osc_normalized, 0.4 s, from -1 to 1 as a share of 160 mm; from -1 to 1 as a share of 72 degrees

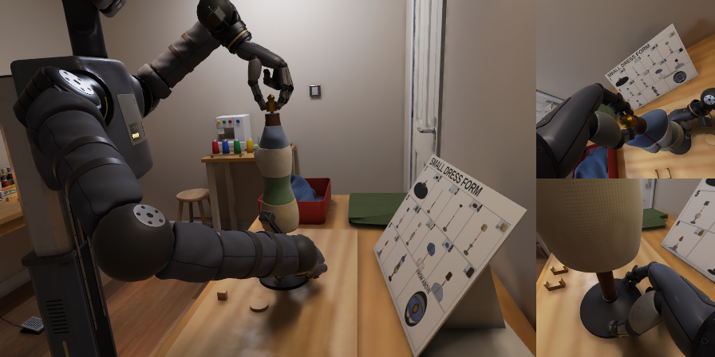R 457 -97 837, -37 53 -76, 76 64 8, 71, tips 16 3 124, 24 89 126, 6 89 125, -10 40 66, -22 39 59. L 440 -74 1229, 0 0 -100, -100 9 0, 17, tips 15 -30 124, 24 -62 125, 6 -62 125, -10 -43 56, -22 -41 51. Base. Camera 394 -878 1270, 3 97 -25, 100 -5 -8

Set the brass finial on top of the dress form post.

[0.000, 0.000, 0.000, 0.000, 0.000, 0.000, -0.16, 0.000, 0.007, 0.001, 0.000, 0.000, 0.000, 0.000, 0.000, 0.000, 0.000, 0.000, 0.000, 0.000, 0.000, 0.000, -0.001, 0.000, -0.001, -0.001, -0.002, -0.219, 0.98, 0.000, 0.000, 0.000, 0.000, 0.000, 0.000, 0.000, 0.000, 0.000, 0.000, 0.000, 0.000, 0.000, 0.000, 0.000, 0.000, 0.000, 0.000]
